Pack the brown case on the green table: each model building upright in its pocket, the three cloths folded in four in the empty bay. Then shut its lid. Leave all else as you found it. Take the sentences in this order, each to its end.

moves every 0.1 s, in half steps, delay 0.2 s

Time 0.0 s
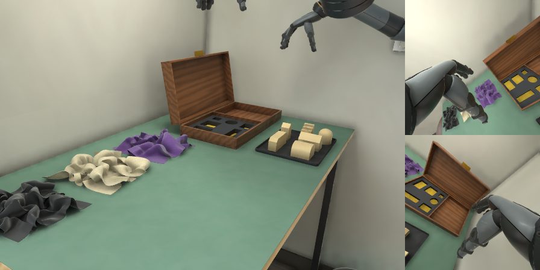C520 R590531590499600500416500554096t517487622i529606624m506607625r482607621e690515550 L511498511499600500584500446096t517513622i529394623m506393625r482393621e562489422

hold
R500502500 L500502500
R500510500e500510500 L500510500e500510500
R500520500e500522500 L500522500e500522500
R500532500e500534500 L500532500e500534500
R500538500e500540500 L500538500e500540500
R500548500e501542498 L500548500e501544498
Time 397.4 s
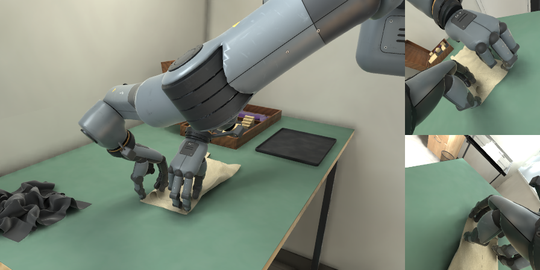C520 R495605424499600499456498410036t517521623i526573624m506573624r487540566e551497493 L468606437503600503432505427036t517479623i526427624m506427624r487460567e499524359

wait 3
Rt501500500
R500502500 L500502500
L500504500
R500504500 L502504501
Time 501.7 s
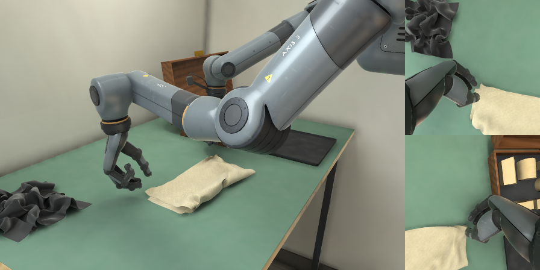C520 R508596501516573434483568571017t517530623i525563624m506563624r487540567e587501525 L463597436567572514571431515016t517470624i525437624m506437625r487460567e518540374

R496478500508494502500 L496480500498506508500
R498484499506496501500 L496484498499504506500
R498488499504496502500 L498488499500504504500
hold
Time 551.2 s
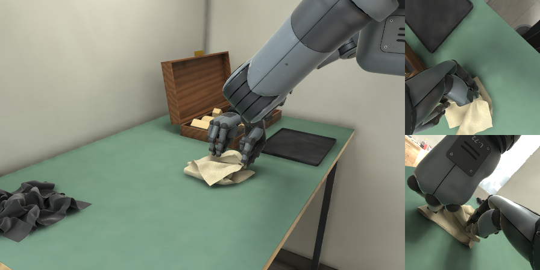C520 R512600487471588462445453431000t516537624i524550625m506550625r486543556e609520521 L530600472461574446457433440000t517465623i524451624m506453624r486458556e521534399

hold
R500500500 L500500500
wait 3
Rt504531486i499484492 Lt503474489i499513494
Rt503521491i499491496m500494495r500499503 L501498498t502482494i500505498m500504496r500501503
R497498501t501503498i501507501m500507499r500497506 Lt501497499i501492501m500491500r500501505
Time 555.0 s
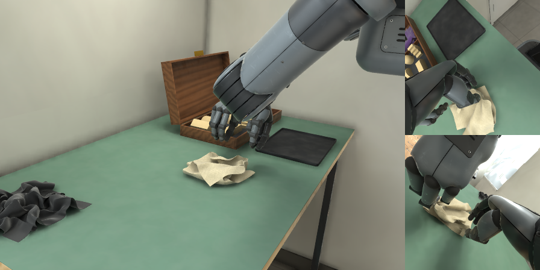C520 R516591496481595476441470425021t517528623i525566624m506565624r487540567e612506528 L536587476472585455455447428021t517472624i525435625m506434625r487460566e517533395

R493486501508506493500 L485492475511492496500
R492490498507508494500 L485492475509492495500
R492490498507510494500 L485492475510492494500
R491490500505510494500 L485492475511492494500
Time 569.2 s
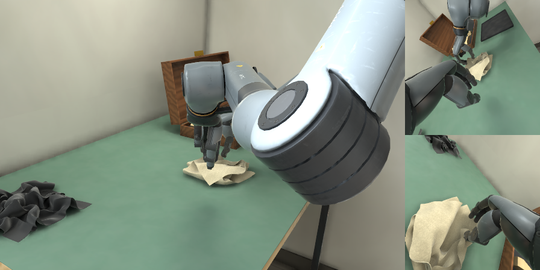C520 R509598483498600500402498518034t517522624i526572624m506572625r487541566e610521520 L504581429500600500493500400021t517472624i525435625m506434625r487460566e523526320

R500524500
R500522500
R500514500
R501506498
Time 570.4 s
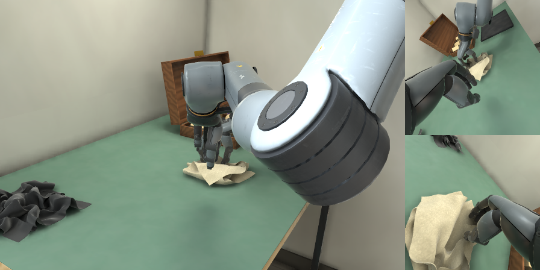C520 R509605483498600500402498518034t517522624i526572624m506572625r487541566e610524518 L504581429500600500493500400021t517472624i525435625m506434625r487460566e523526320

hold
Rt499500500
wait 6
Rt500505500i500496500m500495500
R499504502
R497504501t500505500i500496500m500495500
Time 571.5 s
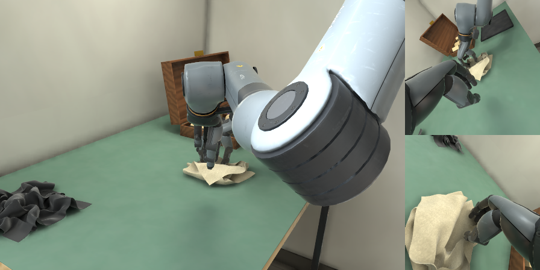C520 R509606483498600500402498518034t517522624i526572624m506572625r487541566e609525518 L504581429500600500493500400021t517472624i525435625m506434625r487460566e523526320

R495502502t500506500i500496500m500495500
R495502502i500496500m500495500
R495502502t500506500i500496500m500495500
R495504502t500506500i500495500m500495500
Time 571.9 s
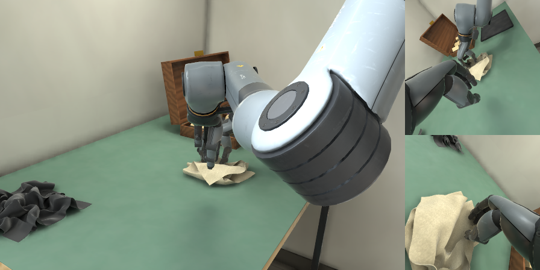C520 R509606483498600500402498518025t517525624i525568625m506566625r487541566e609525517 L504580429500600500493500400021t517472624i525435625m506434625r487460566e523526320

R495502502t500507499i500495500m500495500
R496502503t501508499i500495500m500495500
R495502502t501507499i500495500m500495500
Ri500495500m500495500
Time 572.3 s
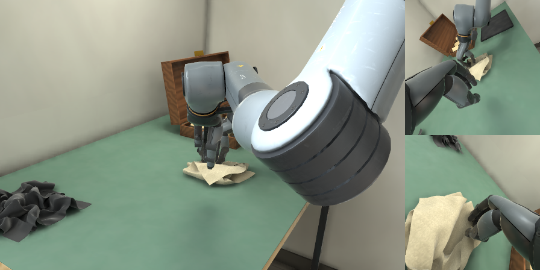C520 R508605483498600500402498518014t516530624i525562625m506559625r487541566e608525517 L504580429500600500493500400021t517472624i525435625m506434625r487460566e523526320

R499502502t500504500i500495500m500494500
R500504500t500504500i500495500m500494500
Rt500505500i499495500m500494499
Rt500506500i499494500m500494499
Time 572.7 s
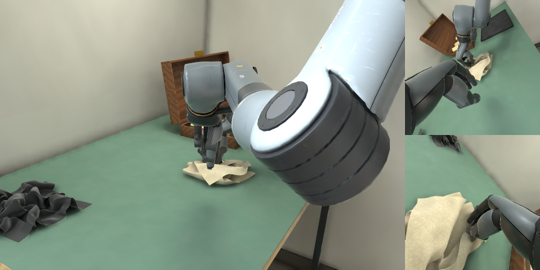C520 R507606483498600500402498518003t517536624i524556625m506554625r487541566e608525517 L504581429500600500493500400021t517472624i525435625m506434625r487460566e523526320

R502502501t500506500i499494499
Rt500507499
R500504500t501509498m500496498
Rt502519493i499491496m500491495r500500498
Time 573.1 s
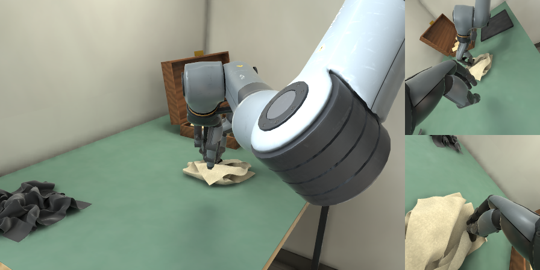C520 R507605483498600500402498518000t517539625i524551625m506549625r487541566e608525517 L504580429500600500493500400021t517472624i525435625m506434625r487460566e523526320

Rt504529487i499486494m500487492r500500497
Rt504532485i499484493m500486492
Rt505529486m500490494r500500497
Rr500500497
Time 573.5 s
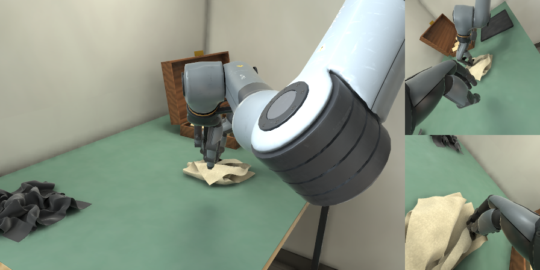C520 R507606483498600500402498518000t516543624i524551625m506544623r487541565e608525517 L504580429500600500493500400021t517472624i525435625m506434625r487460566e523526320

hold
R500498500r500500497
R499496502
R500490504r500501497
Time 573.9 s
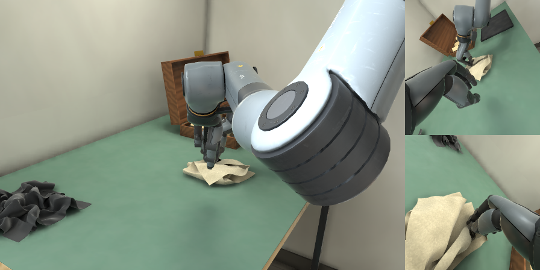C520 R507606483498600500402498518000t517543624i524551625m506543623r487541561e608525517 L504580429500600500493500400021t517472624i525435625m506434625r487460566e523526320

R501484503
R501480503r500501498
R502476505r500501499
R501476507501502498500r500501499
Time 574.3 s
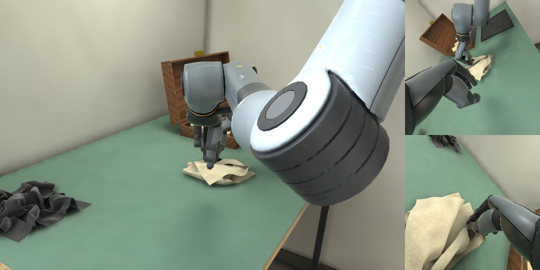C520 R507604484498600500402498518000t517543624i524551625m506543623r487542558e608524518 L504581430500600500493500400021t517472624i525435625m506434625r487460566e523526320

R501480507499504497500
R502486505498506495500
R502490505498506495500
R501492507498508495500t500499500i500500499m500508502r500499503
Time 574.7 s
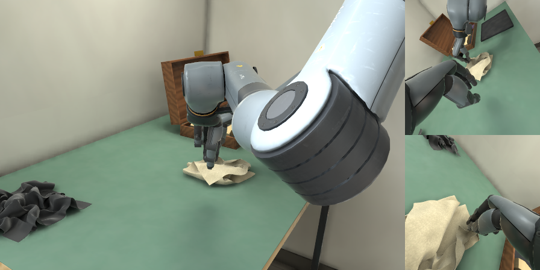C520 R507599485499600500402499520000t517543624i524551625m506543623r486543557e609521520 L504581429500600500493500400021t517472624i525435625m506434625r487460566e523526320

R501492507498508495500i500501500r500498505
R501492507499508493500t499498500r500498507
R501494507499508493500t499500499i500498499r500499506
R503494508498508495500
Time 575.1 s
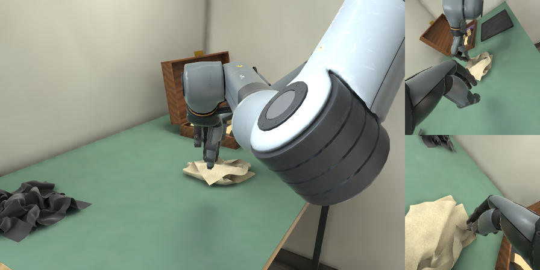C520 R508597486503600499403503525000t517543624i524553625m506547623r487542559e608520521 L504581429500600500493500400021t517472624i525435625m506434625r487460566e523526320

R503494508498508495500t500502499
R503494508498508495500t500504499i500497499m500499500r500500499
R501494507498508495500r500500498
R501494507501508494500r500500497
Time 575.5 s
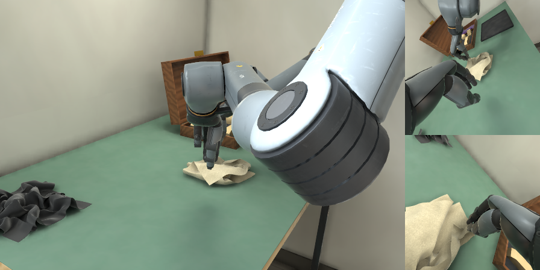C520 R509596488508600497405508531000t517541623i524553625m506551624r487541565e607519521 L504581429500600500493500400021t517472624i525435625m506434625r487460566e523526320

R501494507500506496500
R502496505499504497500i500498500
R500498504499504497500
Rt500503499i500498499m500500499r500500501
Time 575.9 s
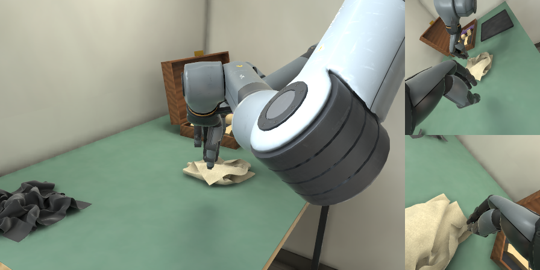C520 R509595489511599496407512536000t516542623i524553625m506550625r487541562e606518521 L504581429500600500493500400021t517472624i525435625m506434625r487460566e523526320

Rt500502499
hold
Rt501504499i500498499m500499500
Rr500500499
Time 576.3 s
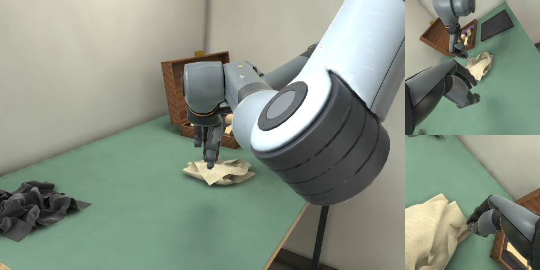C520 R509594490513599495408514537000t516542623i524553625m506550624r487541563e606518522 L504581429500600500493500400021t517472624i525435625m506434625r487460566e523526320

Rt500501499i500500499m500501500r500500499
R500500500500498500500t500491500i501509501m500511501r500500501
Rt500479501i502522502m500522502r500500504
R500500500500496500500t500477500i502520500m500517500
R500498500500494500500i501514499m500514499r500500503
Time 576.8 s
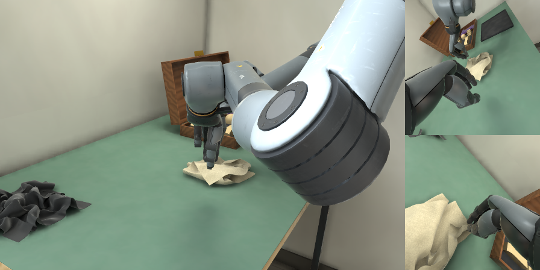C520 R509594490513599495408513536002t517538623i524558625m506556625r487541563e606518522 L504581429500600500493500400021t517472624i525435625m506434625r487460566e523526320

R500498500500494500500m500507499
R500500500500492500500t500497500
R499500502500490500500t500500501i500500499
R499500502500490500500i500499500
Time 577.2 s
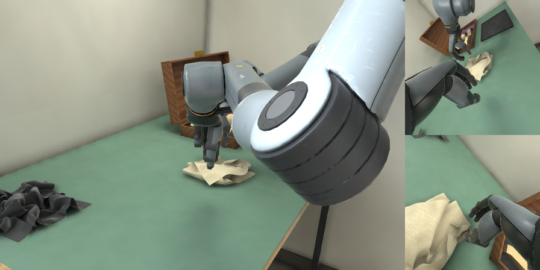C520 R509594490513599496406513532040t516519623i526576625m506574625r487540567e606517522 L504581429500600500493500400021t517472624i525435625m506434625r487460566e523526320

R500500500500490500500e495488506
R498500499500490500500
R498498499498488499500
R499500502498486499500
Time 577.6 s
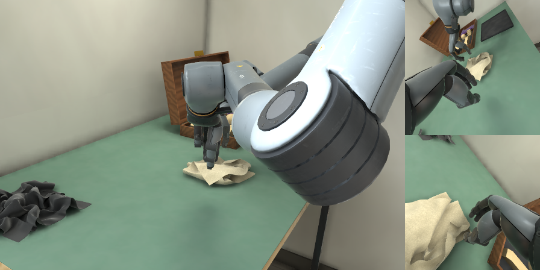C520 R509594490513599497404513525040t516519624i526575625m506575625r487540567e605516523 L504581429500600500493500400021t517472624i525435625m506434625r487460566e523526320

R499500502500486500500
R499500502500486500500
R498500499500486500500
R498500499500486500500
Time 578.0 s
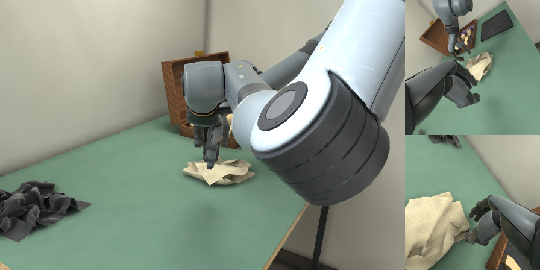C520 R509594490514599498402514515040t517519624i526575625m506575625r487540567e605514524 L504581429500600500493500400021t517472624i525435625m506434625r487460566e523526320

R497498501500484500500
R499498502500484500500
R500500500500486500500
R499500502500486500500
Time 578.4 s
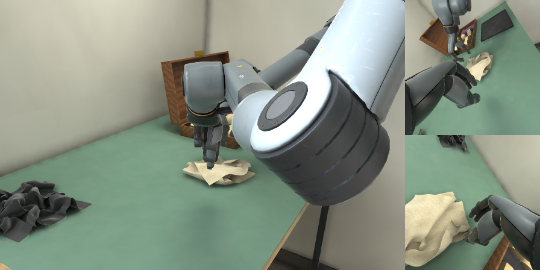C520 R508594490514599500401514503040t517519624i526575625m506575625r487540567e604512525 L504581429500600500493500400021t517472624i525435625m506434625r487460566e523526320

R497498501500486500500
R497498501498486499500
R498500499498484499500
R498500499500484500500
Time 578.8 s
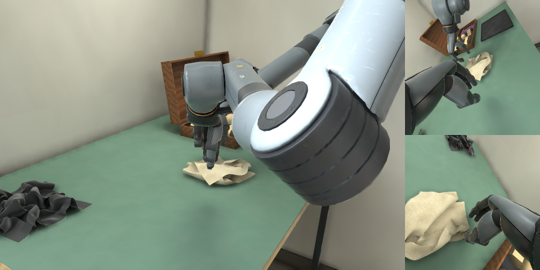C520 R508594490514599501401514493040t517519624i526575625m506575625r487540567e603510526 L504581429500600500493500400021t517472624i525435625m506434625r487460566e523526320

R500500500500486500500
R499498502500486500500
R497498501500486500500
R497500501500486500500
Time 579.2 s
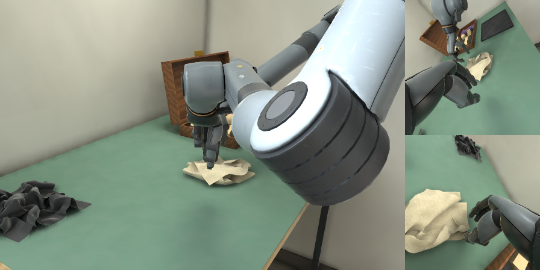C520 R508594491514599503403514481040t517519624i526575625m506575625r487540567e602507527 L504581429500600500493500400021t517472624i525435625m506434625r487460566e523526320

R497500501500484500500
R499498502500484500500
R500500500500486500500
R498500499500486500500
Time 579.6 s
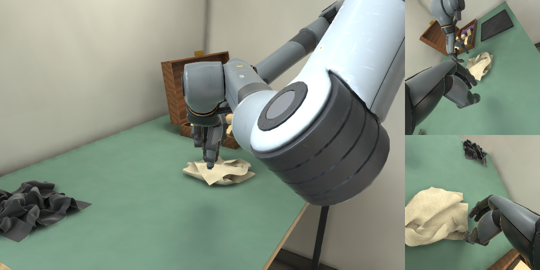C520 R507594491513599505406514470040t517519624i526575625m506575625r487540567e600505527 L504581429500600500493500400021t517472624i525435625m506434625r487460566e523526320

R498498499498486499500
R497498501498486499500e483480503
R499500502501486498500
R499500502500484500500
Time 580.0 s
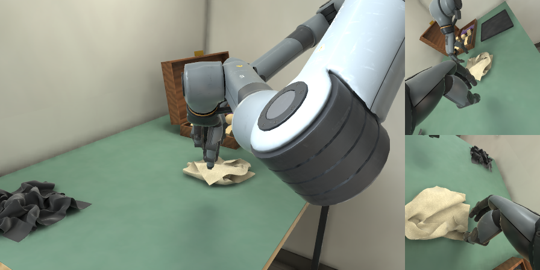C520 R507594491513599505409514460040t517519624i526575625m506575625r487540567e598502528 L504581429500600500493500400021t517472624i525435625m506434625r487460566e523526320

R498498499500484500500
R498500499500486500500
R498498499500486500500
R498500499500486500500
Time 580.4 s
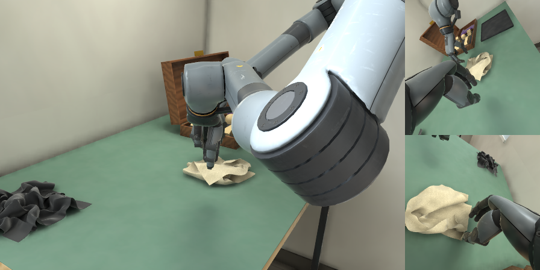C520 R507594491512599507415514449040t517519624i526575625m506575625r487540567e594499528 L504581430500600500493500400021t517472624i525435625m506434625r487460566e523526320

R497500501500484500500
R500502500500484500500
R500506500500486500500
R498508499500486500500
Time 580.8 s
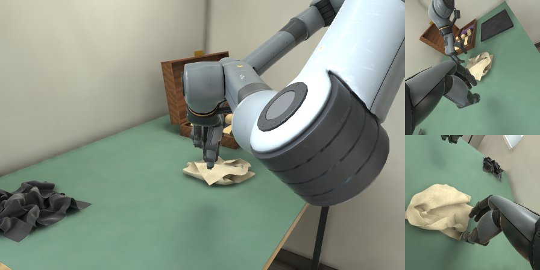C520 R506594491511599509421514440040t517519624i526575625m506575625r487540567e592497528 L504581429500600500493500400021t517472624i525435625m506434625r487460566e523526320

R498508499500486500500
R499510497501486498500e483496494
R499510497501486498500
R499510497500484500500
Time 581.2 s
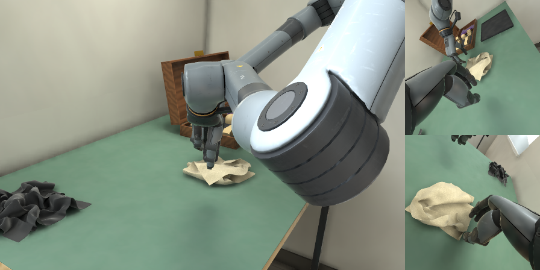C520 R506596491510599510428514432040t517519624i526575625m506575625r487540567e590497527 L504581429500600500493500400021t517472624i525435625m506434625r487460566e523526320

R499510497500486500500
R501508498500488500500
R500506500500488500500
R500506500500488500500
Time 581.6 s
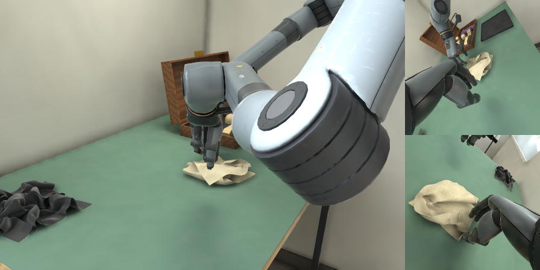C520 R506599490509599511436514424040t517519624i526575625m506575625r487540567e587497526 L504581429500600500493500400021t517472624i525435625m506434625r487460566e523526320

R499508497498490499500
R501510498500492500500
R500510500500494500500
R500512500
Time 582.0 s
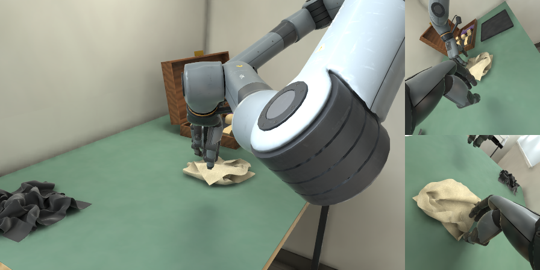C520 R506600490508599511443514419040t517519624i526575625m506575625r487540567e585499525 L504581429500600500493500400021t517472624i525435625m506434625r487460566e523526320

R500512500
R500512500
R499512502
R500508500
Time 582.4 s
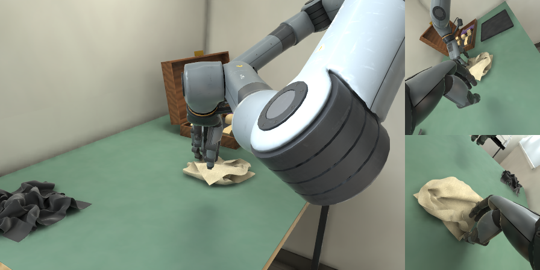C520 R506603490508599511444514418040t517519624i526575625m506575625r487540567e585501524 L504581429500600500493500400021t517472624i525435625m506434625r487460566e523526320

hold
hold
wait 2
R500502500
hold
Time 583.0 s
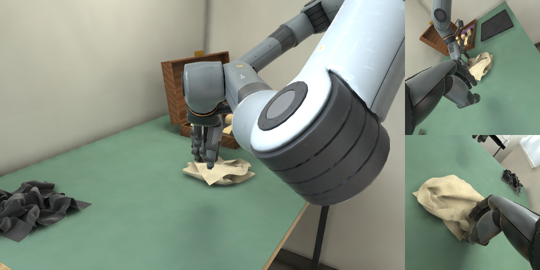C520 R506604490508599511444514418040t517519624i526575625m506575625r487540567e584502523 L504581429500600500493500400021t517472624i525435625m506434625r487460566e523526320

R502502501
R502502501
R500502500
R500502500
